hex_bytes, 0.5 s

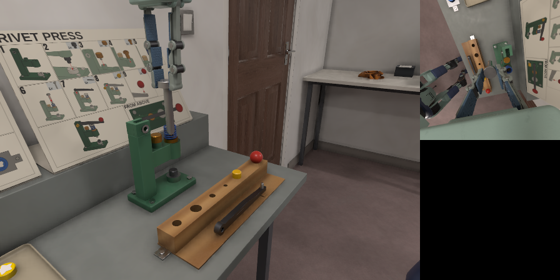R -83 84 516, 0 100 -1, -80 1 60, 33. Base. Camera 375, -1 38 92, 100 1 0

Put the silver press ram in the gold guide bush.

515AFC7C5800800800D69800800800
